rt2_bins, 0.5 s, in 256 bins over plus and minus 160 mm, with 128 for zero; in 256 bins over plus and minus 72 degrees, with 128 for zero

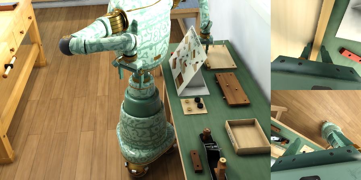R 329 -380 298, -1 0 -100, -99 -15 1, 110. L 157 470 34, 0 0 -100, -68 -74 0, 35. Base. Camera 1265 -1197 1157, -60 54 -59, 69 72 -4

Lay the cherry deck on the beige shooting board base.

0 128 128 128 128 128 128 0 129 128 135 128 128 128 168 128 128 128
